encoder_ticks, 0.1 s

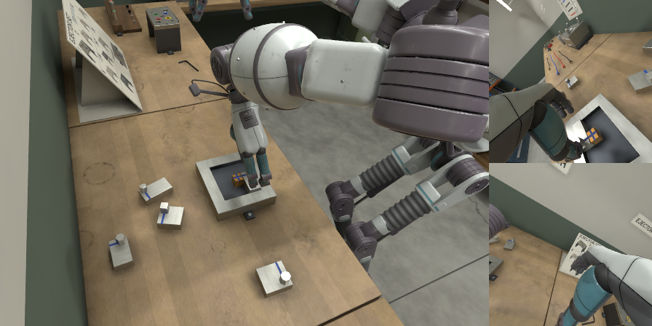R joints 126 62 -61 125 -102 98 -122, 625 -243 1198, 0 0 -100, 100 0 0, 119, tips 21 -14 152, 30 130 154, 6 130 155. L joints 150 26 -122 110 112 -104 168, 606 132 975, -16 -1 -99, 16 -99 -1, 66, tips 22 -16 153, 34 -102 154, 9 -103 154. Torso joints 377. Base. Camera 767 656 1559, -18 -67 -72, -98 19 7
3485,2751,1354,3466,887,3165,662,119,21,-14,152,30,130,154,6,130,155,3752,2340,655,3294,3319,870,3962,66,22,-16,153,34,-102,154,9,-103,154,377,0,0,2048

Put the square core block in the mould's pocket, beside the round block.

3485,2750,1353,3465,886,3166,662,119,21,-14,152,30,130,154,6,130,155,3760,2347,659,3305,3228,872,3840,71,22,-13,153,34,-104,154,9,-103,154,377,0,0,2048
